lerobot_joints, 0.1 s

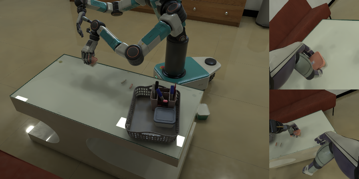R joints 65 48 -19 97 93 -88 33, 611 -209 614, -46 63 -63, 89 30 -34, 93, tips 15 -10 122, 21 103 119, 4 105 123, -13 105 119, -28 102 98. L joints 85 17 -64 98 21 -111 89, 675 33 527, 0 0 -100, -84 -54 0, 51, tips 16 -12 123, 20 -79 123, 4 -78 123, -13 -79 119, -28 -75 107. Torso joints 17. Camera 853 1325 1347, -27 -71 -65, -93 37 -2
{"right_j1.pos": 64.5, "right_j2.pos": 48.2, "right_j3.pos": -18.9, "right_j4.pos": 96.5, "right_j5.pos": 93.4, "right_j6.pos": -87.9, "right_j7.pos": 33.0, "right_grip.pos": 100, "right_thumb_x.pos": 14.8, "right_thumb_y.pos": -9.8, "right_thumb_z.pos": 122.0, "right_index_x.pos": 21.3, "right_index_y.pos": 103.4, "right_index_z.pos": 119.1, "right_middle_x.pos": 4.0, "right_middle_y.pos": 105.1, "right_middle_z.pos": 122.9, "right_ring_x.pos": -12.5, "right_ring_y.pos": 105.4, "right_ring_z.pos": 119.5, "right_little_x.pos": -28.4, "right_little_y.pos": 101.5, "right_little_z.pos": 98.4, "left_j1.pos": 85.1, "left_j2.pos": 16.7, "left_j3.pos": -64.4, "left_j4.pos": 98.1, "left_j5.pos": 21.3, "left_j6.pos": -111.0, "left_j7.pos": 89.0, "left_grip.pos": 55, "left_thumb_x.pos": 16.2, "left_thumb_y.pos": -12.1, "left_thumb_z.pos": 122.6, "left_index_x.pos": 20.5, "left_index_y.pos": -78.8, "left_index_z.pos": 122.7, "left_middle_x.pos": 4.0, "left_middle_y.pos": -77.7, "left_middle_z.pos": 123.0, "left_ring_x.pos": -12.6, "left_ring_y.pos": -78.8, "left_ring_z.pos": 119.1, "left_little_x.pos": -27.7, "left_little_y.pos": -75.3, "left_little_z.pos": 107.5, "t1.pos": 17.3}

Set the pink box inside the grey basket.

{"right_j1.pos": 64.7, "right_j2.pos": 44.8, "right_j3.pos": -20.5, "right_j4.pos": 98.4, "right_j5.pos": 93.0, "right_j6.pos": -86.5, "right_j7.pos": 37.2, "right_grip.pos": 100, "right_thumb_x.pos": 14.8, "right_thumb_y.pos": -9.7, "right_thumb_z.pos": 122.0, "right_index_x.pos": 21.3, "right_index_y.pos": 103.4, "right_index_z.pos": 119.1, "right_middle_x.pos": 3.9, "right_middle_y.pos": 105.1, "right_middle_z.pos": 122.9, "right_ring_x.pos": -12.6, "right_ring_y.pos": 105.3, "right_ring_z.pos": 119.5, "right_little_x.pos": -28.4, "right_little_y.pos": 101.5, "right_little_z.pos": 98.4, "left_j1.pos": 84.7, "left_j2.pos": 24.7, "left_j3.pos": -61.8, "left_j4.pos": 106.2, "left_j5.pos": 24.7, "left_j6.pos": -111.5, "left_j7.pos": 86.5, "left_grip.pos": 39, "left_thumb_x.pos": 14.1, "left_thumb_y.pos": -18.1, "left_thumb_z.pos": 121.6, "left_index_x.pos": 20.3, "left_index_y.pos": -71.6, "left_index_z.pos": 122.2, "left_middle_x.pos": 4.1, "left_middle_y.pos": -74.5, "left_middle_z.pos": 122.3, "left_ring_x.pos": -12.5, "left_ring_y.pos": -77.0, "left_ring_z.pos": 118.8, "left_little_x.pos": -27.6, "left_little_y.pos": -72.4, "left_little_z.pos": 107.5, "t1.pos": 17.9}
